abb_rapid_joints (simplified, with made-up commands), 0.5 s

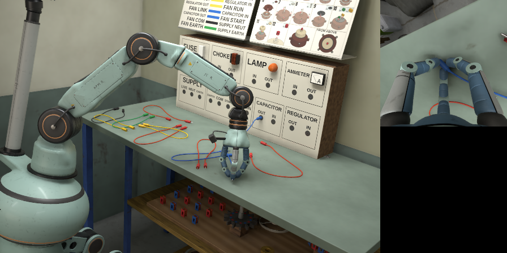R joints 49 31 79 -5 62 -85, 333 -459 17, -18 -15 -97, 75 61 -24, 15, tips 0 -17 146, 12 7 147, -13 7 147. Torso joints 101. Base. Camera -693 -1259 630, 67 66 -34, 72 -69 7
MoveAbsJ [48.6,30.6,79.2,-4.9,62.4,-84.8], v10, fine, tool0;
g_MoveTo 14.5;
Set_thumb [0.0,-16.9,145.7];
Set_index [12.4,7.0,146.8];
Set_middle [-12.6,7.4,146.7];
Set_torso [101.0];
Set_base [0.0,0.0,0.0];

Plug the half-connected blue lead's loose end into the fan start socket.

MoveAbsJ [48.7,30.4,79.5,-5.0,62.3,-84.8], v10, fine, tool0;
g_MoveTo 0.0;
Set_thumb [0.0,-11.6,144.3];
Set_index [4.6,2.4,142.6];
Set_middle [-4.7,2.7,142.6];
